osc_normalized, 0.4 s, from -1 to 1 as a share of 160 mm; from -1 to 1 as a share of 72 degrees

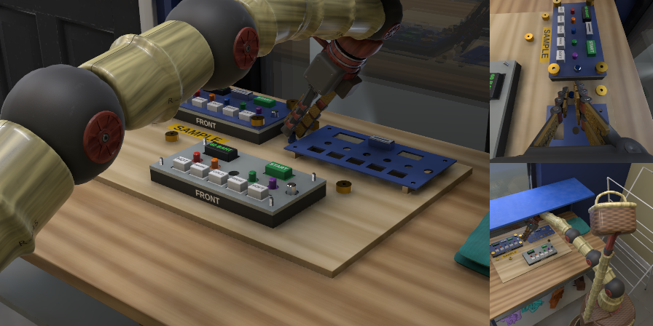R 780 458 47, -16 56 -81, 96 27 0, 11. Base. Camera -6 -603 589, 49 76 -42, 83 -55 -3

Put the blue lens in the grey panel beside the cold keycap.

[-0.032, -0.020, 0.063, 0.083, -0.013, -0.028, 0.89, 0.000, 0.000, 0.000]
